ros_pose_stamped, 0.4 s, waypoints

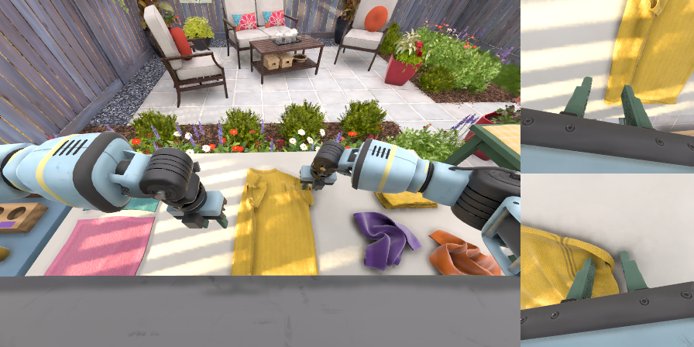R 544 -193 797, 18 1 -98, -7 -100 -2, 37. L 346 119 921, 0 -18 -98, -8 -98 18, 44. Base. Head 0 52. Camera 160 0 1363, 62 0 -78, 0 -100 0
right_pose: {position: {x: 0.5444, y: -0.1930, z: 0.7969}, orientation: {x: -0.995, y: 0.036, z: -0.092, w: 0.007}}
right_gripper: {position: 0.0373}
left_pose: {position: {x: 0.3464, y: 0.1188, z: 0.9215}, orientation: {x: 0.995, y: -0.041, z: 0.005, w: 0.089}}
left_gripper: {position: 0.0436}
base: {forward: 0.0000, left: 0.0000, turn_left: 0.000}
head: {pan: -0.001, tilt: 0.899}

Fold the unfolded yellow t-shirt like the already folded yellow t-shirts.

right_pose: {position: {x: 0.5436, y: -0.1867, z: 0.7938}, orientation: {x: -0.995, y: 0.036, z: -0.092, w: 0.007}}
right_gripper: {position: 0.0293}
left_pose: {position: {x: 0.3469, y: 0.1185, z: 0.9216}, orientation: {x: 0.995, y: -0.041, z: 0.005, w: 0.088}}
base: {forward: 0.0000, left: -0.0001, turn_left: 0.000}
head: {pan: 0.001, tilt: 0.898}
